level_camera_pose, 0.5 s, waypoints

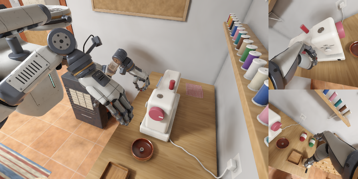R -61 322 300, 0 100 0, 92 0 -39, 96, tips 15 -12 123, 21 106 124, 4 106 125, -13 107 122, -28 104 102. L 49 504 638, 5 100 0, -100 5 -1, 12, tips 15 -33 124, 24 -59 124, 5 -61 125, -10 -43 56, -22 -42 51. Camera 774, 1 63 78, 100 -2 0
R485580325500600500592500461096t500500500i500500500m500500500r500500500l500500500 L512626409505600500400505499012t500500500i500500500m500500500r500500500l500500500

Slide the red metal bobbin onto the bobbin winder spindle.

L525607394505600498404505526000t500490497i499504499m500505498
